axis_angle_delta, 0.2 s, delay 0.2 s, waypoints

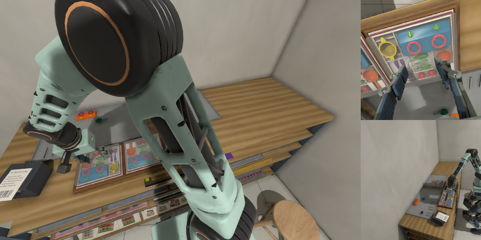R 405 334 78, 25 0 -97, 0 100 0, 60. Base. Camera -3 108 603, 67 -23 -70, -33 -94 0

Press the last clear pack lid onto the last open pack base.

position: 0.0 0.0 9.6; rotation: -0.67 -0.10 0.74 0.1; gripper: 9.0
base: 0.0 0.0 0.0
